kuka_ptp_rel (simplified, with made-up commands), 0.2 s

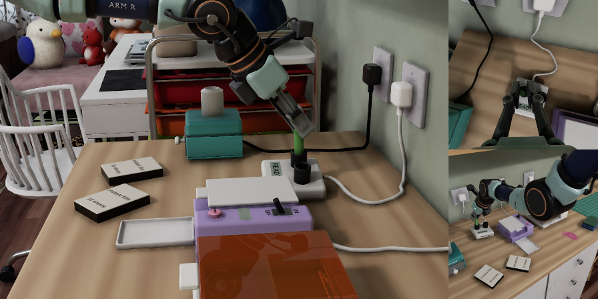R joints -1 28 54 11 -46 161, 630 45 105, 59 15 -80, 25 -97 1, 13. Torso joints 460. Camera 460 -818 373, 5 94 -33, 100 -7 -3

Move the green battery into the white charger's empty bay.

PTP_REL {A1 0.01, A2 -0.18, A3 0.96, A4 -0.13, A5 -0.77, A6 0.19}
GRIP(0.0)
